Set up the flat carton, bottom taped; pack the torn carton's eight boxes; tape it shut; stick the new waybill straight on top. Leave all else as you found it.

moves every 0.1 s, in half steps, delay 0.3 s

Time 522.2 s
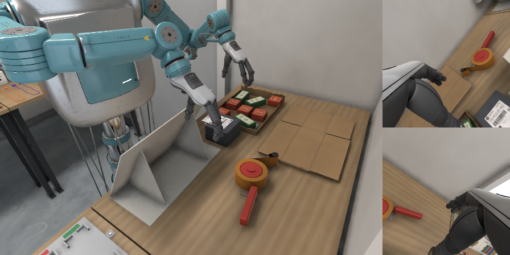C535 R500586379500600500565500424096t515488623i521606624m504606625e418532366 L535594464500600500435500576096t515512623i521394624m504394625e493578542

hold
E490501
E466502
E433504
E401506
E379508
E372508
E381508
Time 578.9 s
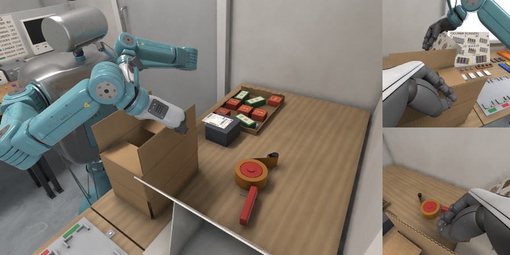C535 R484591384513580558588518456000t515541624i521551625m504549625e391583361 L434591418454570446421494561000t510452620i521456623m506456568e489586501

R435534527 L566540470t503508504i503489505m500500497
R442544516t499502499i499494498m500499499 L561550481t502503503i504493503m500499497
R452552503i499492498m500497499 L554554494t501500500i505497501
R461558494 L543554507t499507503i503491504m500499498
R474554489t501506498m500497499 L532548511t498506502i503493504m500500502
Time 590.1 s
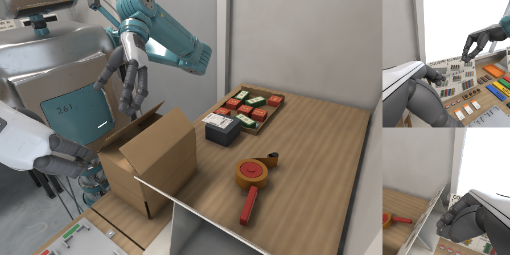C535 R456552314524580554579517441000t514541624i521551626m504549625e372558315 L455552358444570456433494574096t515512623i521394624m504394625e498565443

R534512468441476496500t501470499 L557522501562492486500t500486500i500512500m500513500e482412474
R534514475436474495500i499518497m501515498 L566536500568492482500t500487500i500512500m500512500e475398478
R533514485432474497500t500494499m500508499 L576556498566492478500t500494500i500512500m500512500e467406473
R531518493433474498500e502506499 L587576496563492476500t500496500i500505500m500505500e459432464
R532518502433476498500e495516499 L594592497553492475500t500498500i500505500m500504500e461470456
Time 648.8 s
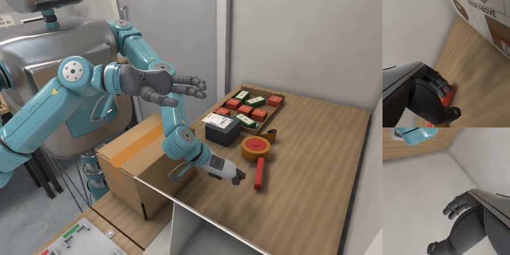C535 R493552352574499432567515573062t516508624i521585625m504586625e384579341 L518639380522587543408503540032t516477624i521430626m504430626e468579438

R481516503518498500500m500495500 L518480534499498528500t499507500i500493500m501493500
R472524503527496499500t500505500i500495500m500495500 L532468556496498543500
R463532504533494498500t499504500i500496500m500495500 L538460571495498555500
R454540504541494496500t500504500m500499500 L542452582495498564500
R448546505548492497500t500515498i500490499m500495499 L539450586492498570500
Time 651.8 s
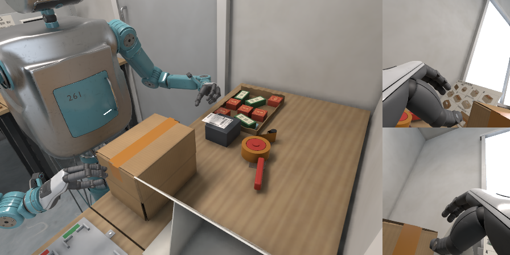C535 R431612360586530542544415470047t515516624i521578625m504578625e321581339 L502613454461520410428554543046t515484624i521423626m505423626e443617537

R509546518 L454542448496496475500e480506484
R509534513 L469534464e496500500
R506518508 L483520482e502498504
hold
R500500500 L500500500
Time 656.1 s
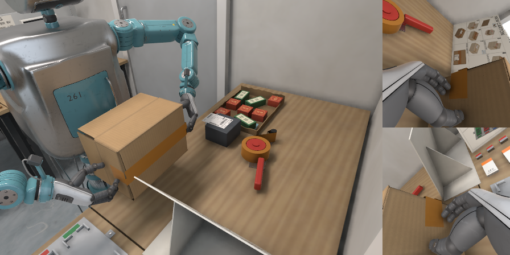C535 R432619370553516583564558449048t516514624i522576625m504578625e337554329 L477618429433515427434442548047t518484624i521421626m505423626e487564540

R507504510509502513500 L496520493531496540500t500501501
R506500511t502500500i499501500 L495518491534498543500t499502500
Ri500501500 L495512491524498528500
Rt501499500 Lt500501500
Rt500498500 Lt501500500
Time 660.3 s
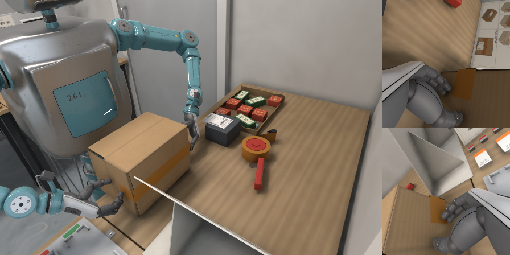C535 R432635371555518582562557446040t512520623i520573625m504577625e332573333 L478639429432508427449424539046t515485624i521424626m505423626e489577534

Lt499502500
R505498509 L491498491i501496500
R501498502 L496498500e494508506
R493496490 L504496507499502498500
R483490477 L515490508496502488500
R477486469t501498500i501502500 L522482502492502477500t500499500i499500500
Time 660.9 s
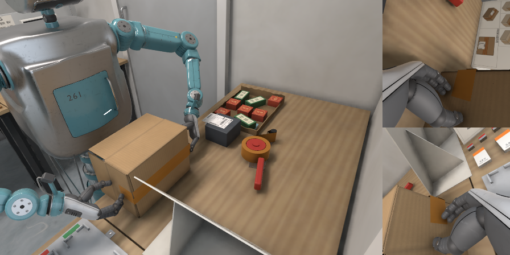C535 R432636370554518582562557446040t512520623i520574625m504577625e332574333 L478641429432507427449423540046t515485625i521424625m505423626e488579533

R479478473 L513486500491502471500t501498500i499501500
R484476479 L504494500491502471500
R492484489 L500500500492500481500i500501500
L500500500497500495500
hold
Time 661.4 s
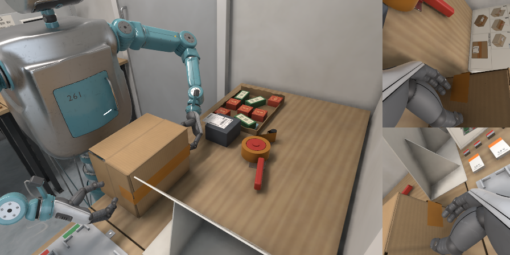C535 R428633365555518582562556446046t515516624i521578625m504577625e329569332 L481638430432513428440433544049t515486625i521421625m505423626e486579536

hold
R500498500 L500500500500500500500
R502498499500502500500
R505500497497502499500
R512502493496504497500e506504499
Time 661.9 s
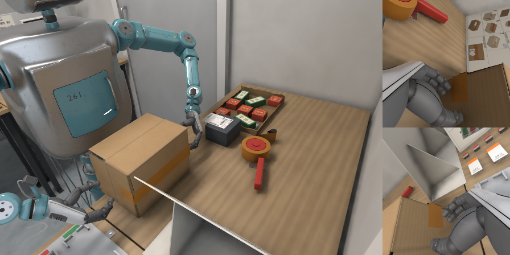C535 R427631364554518582562557446047t515516624i521578625m504577625e328566332 L481638430433516428436439546047t515485625i521422626m505423626e486579537

R518504491495506498500
R521504489495508498500
R525504487493510499500
R524508485491512500500
R524510485492512502500
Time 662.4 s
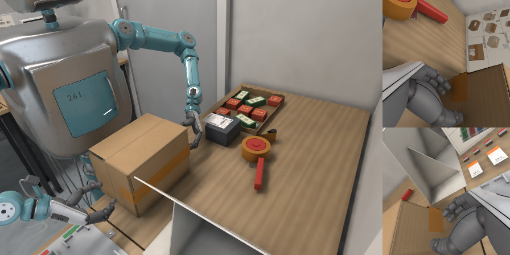C535 R430631363557519580561555443047t515516624i521578625m504577625e329567332 L481638430433516428436439546047t515485625i521422626m505423626e486579537

R518514486494510506500e498534510
R514516488497508506500e495536512
R506516494500504509500e492540515
R499514498502500508500e487538518
R495514503505498509500e484536520
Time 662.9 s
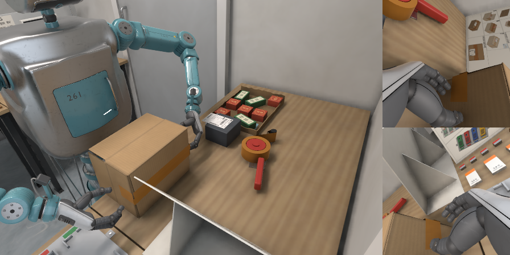C535 R436634359564525573555551434047t515516624i521578625m504577625e329575334 L481638430433516428436439546047t515485625i521422626m505423626e486579537

R489510506506496506500e482536521
R486504508509492504500e480532522
R482498509510490502500e477528521
R481492510510490497500e477522521
R481488510511490494500e479520520
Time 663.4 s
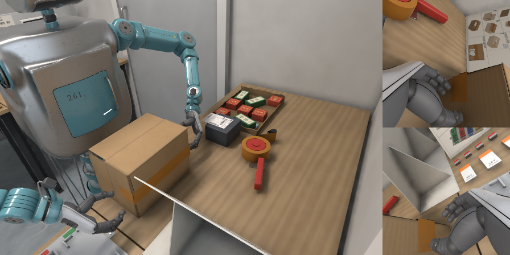C535 R435637359562528574551557436047t515516624i521578625m504577625e326584339 L481638430433516428436439546047t515485625i521422626m505423626e486579537

R482486505508492494500e481516519
R484486504508492494500e483512516
R488488502505494493500e488508511
R492490502503496494500e490506507
Re496504505
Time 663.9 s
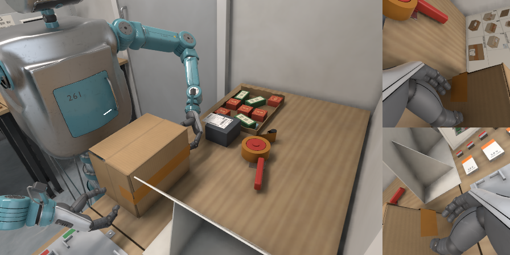C535 R430635361556520581557561445047t515516624i521578625m504577625e320590344 L481638430433516428436439546047t515485625i521422626m505423626e486579537

R498498501
hold
hold
hold
Le495508503
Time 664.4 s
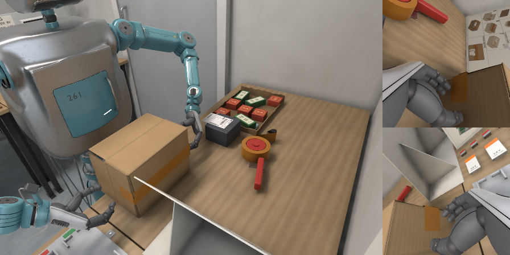C535 R428633362554515583561561449047t515516624i521578625m504577625e318591346 L481638430433516428436439546047t515485625i521422626m505423626e486579537

Le489514508
Le487518509
Le484520508
Le482522509
L500500500e480524509
Le478528510
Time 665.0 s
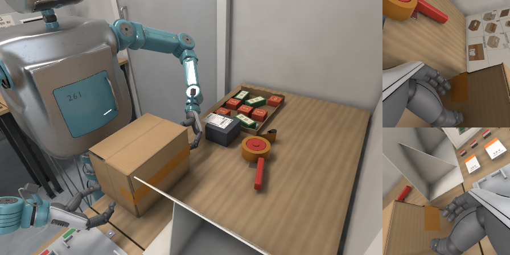C535 R428633362554515583561561449047t515516624i521578625m504577625e318591346 L481638430433516428436439546047t515485625i521422626m505423626e484582538

Le474532507
Le470536507
Le467538506
Le471532504
L500500500
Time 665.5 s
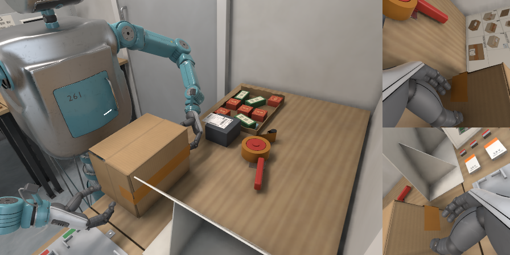C535 R428633362554515583561561449047t515516624i521578625m504577625e318591346 L481638430433516428436439546047t515485625i521422626m505423626e478589540

hold
hold
R512510514 L496500497
R524520528 L493500495
R528524531500498500500 L493500495500498500500
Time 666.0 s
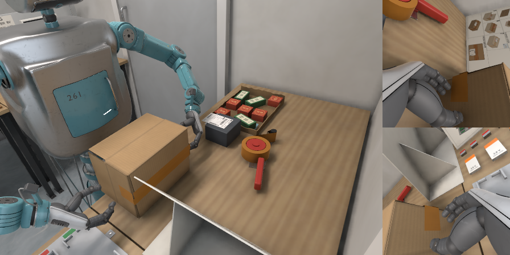C535 R428633362554515583561561449047t515516624i521578625m504577625e318591346 L481638430433516428436439546047t515485625i521422626m505423626e473595541

R524522528 L494500494
R519514524 L493500490
R514502518501500502500 L488498486
R507486512506500506500 L490486490504500507500
R505472513514500513500 L488472490510500515500t502498500
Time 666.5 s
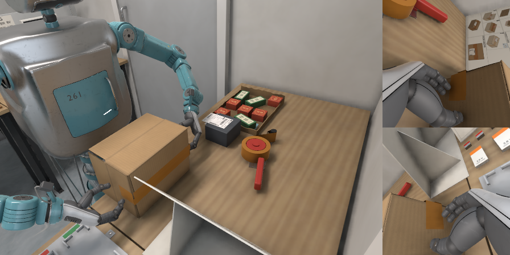C535 R433637368553515584562561450047t515516624i521578625m504577625e322596347 L479638429433517427435439546047t515485625i521422626m505423626e473595541

R505460513523500526500t502499501 L489460492520498528500t504497500
R502456512531502538500i500499501 L488456490529496541500t505497500i500501500
R502460512538502545500t503498501 L488462490535496549500t506497500
R504468512543502550500 L488470490537494553500t507497500i500502500
R504480512543502552500t503496501i500498500 L487484489540494553500t507497500
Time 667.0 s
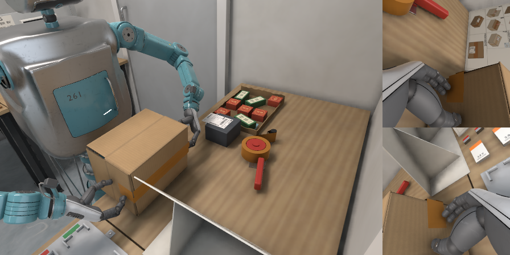C535 R434633369552513584554571455046t513517624i521579625m504577625e324594344 L479633428432515428442430541048t512485624i521421625m505423626e476591540

R504492512544502553500t503496501i500497500 L487496489541494555500i500502500
R505504513544504553500t503495501 L487506489543496554500t506498501
R505512513542504553500 L488516490543496554500
R505524513542502553500t502495501 L489530488544496553500i500499500
R506536511542502553500i500497499 L489540488543496552500
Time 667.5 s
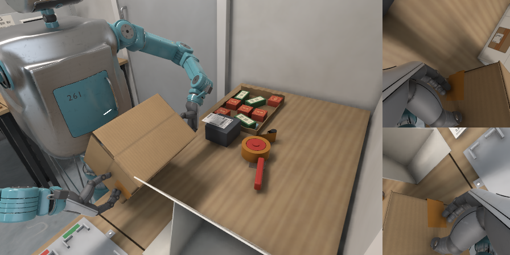C535 R433627368551505586515598486045t515518624i521579626m504577625e332590339 L478627427430505428482402511046t514484624i521423625m505423626e482590533

R507546510542502553500 L489550488543496552500
R507552510539502552500t500496500 L487556489542498548500t501499500
R508556511530500539500 L488560490533500537500
R507550510518500522500 L491554491520502521500t499500500
R498528501509500509500i501500501 L498532501509502509500t498499501
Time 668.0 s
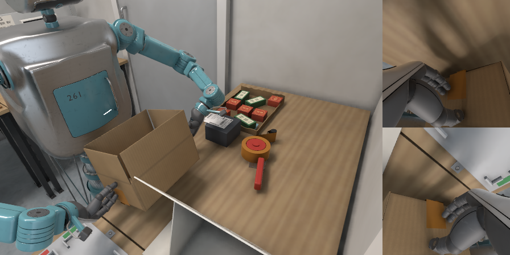C535 R433635367554499584467592523047t516515625i521577625m504577625e346595340 L478635427434498425531408475046t519483624i521422625m505423626e485597520

R490502490t499498500 L504506512505502502500
R484492479t499501500i500500501 L514492522t498499500
R481490474t499502500i500501500 L520490525t498501500
R489494483t499503500 L513494516t498501499
R494498494
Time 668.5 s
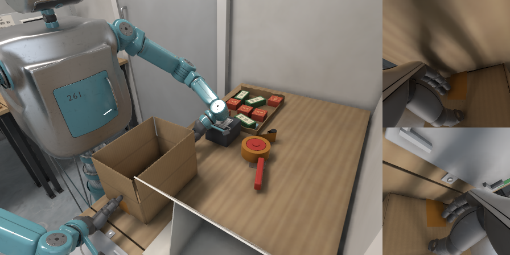C535 R432645367555497583451579536049t516513625i522576626m504577625e355599343 L478645427435498424547421462046t517483625i521422625m505423626e484601512

hold
R500500500
R499496498t500498500i500503500m500503500 L501496502t500503500i500498500m500497500
R494478494t500492500i500508500m500508500 L506476508t500508500i500492500m500492500
R491456487499498498500t500487500i500513500m500513500e482476483 L514452513497502499500t500509500i500492500m500491500
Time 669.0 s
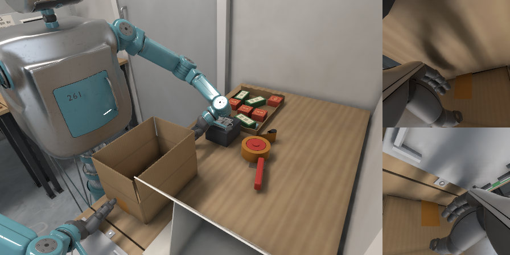C535 R429643363555497583451579536047t515516625i522577626m504577625e353598342 L481643431434499424547421461046t515484624i521422625m505423626e485599514

R485446481497494486500t500483500i500516500m500517500 L529432512489506488500
R481446476493490470500t500483499i500517499m500518500 L546420509480510475500t500503500
R478456476491486453500t500484498i499513499m500516500 L560416506470516461500
R479466477489482440500 L568420504463522452500
R479472477486478435500i500505499 L572432507462528446500
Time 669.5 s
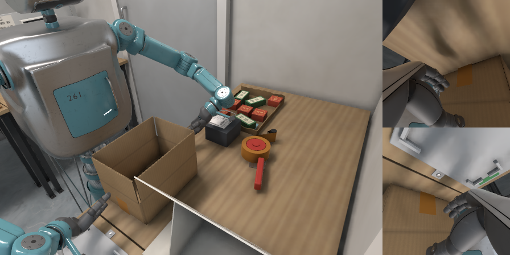C535 R427634360553494585456583533078t515500625i522593626m504594625e350594339 L485633433432499426541416464063t515492624i521414625m504414626e487596517

R476472476481478435500 L570446517464534445500
R472474477479478436500 L566460526468536444500
R469476476479478436500 L564474534471538445500
R469478476478476437500 L561488542475540445500e509470509
R467478477476476438500 L560500549478542446500
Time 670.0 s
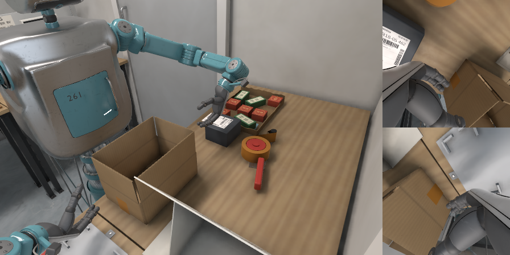C535 R420625354530484594502599516096t515488623i521606624m504606625e342592338 L503615437418512444492401490064t515493624i521414625m504413626e492586518

R466480475474476439500 L557510556481546447500
R464484476472476440500 L555516561486550448500
R464486474470476439500 L556522567489552449500
R464486474468476440500e472484499 L556524575491554450500
R464486474467474443500 L555526582494556451500
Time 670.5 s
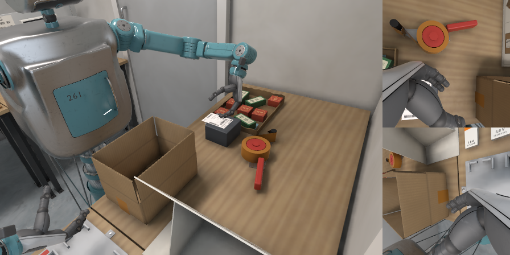C535 R410620348503496600554584502096t515488623i521606624m504606625e336591339 L518615451416545471448418523064t515493624i521414625m504413626e494579520

R464488474466474445500 L554526584497556452500
R465490473466474445500 L555524586501558454500
R464490471464472445500 L557518590504560457500
R464490471462472446500 L558510591507562458500
R466492470459472449500 L558500591510562459500
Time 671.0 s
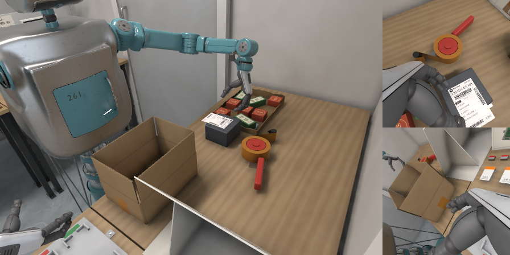C535 R400618341487530595589545498096t515488623i521606624m504606625e329587339 L534623473438578505437446557064t515493624i521414625m504413626e492576527

R468490470458470452500 L555486586511562462500
R470490469458470452500 L554476580513562466500
R471490468458470452500 L554464575514560470500
R474490468457468453500e476480502 L551456570513554473500
R475488470454468457500 L543456559512542480500
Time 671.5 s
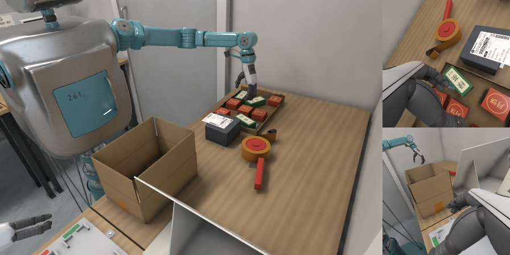C535 R391617332488568573599501515096t515488623i521606624m504606625e323584340 L551624497482592535461460583064t515493624i521414625m504413626e490572534

R477488469455468458500 L532466542509530486500
R479486468458470464500 L518480522505516493500
R480486467462472468500
R483488473470478473500
R487492480478484480500 L500500500
